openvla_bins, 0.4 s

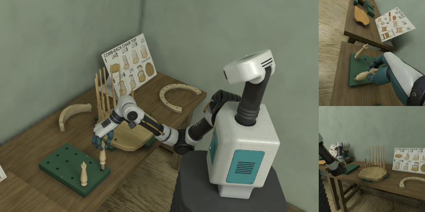R -249 179 1490, -15 80 58, -87 17 -46, 6, tips 15 35 124, 24 54 125, 6 58 125, -10 40 61, -21 40 55. Base. Camera 1244, 12 -79 -60

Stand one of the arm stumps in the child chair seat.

136 82 162 122 141 130 0 128 131 127 128 126 128 128 126 127 128 128 126 128 128 126 128 128 128
